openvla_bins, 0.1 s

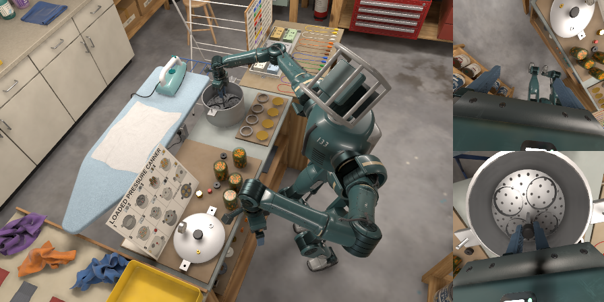R -23 -315 1825, 11 60 79, 39 -76 52, 22. L 91 236 1052, 11 59 80, -23 -77 60, 110. Base. Camera 1409, -11 -60 -79

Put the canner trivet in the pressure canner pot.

129 132 133 128 128 128 30 128 128 128 128 128 128 255 128 128 128
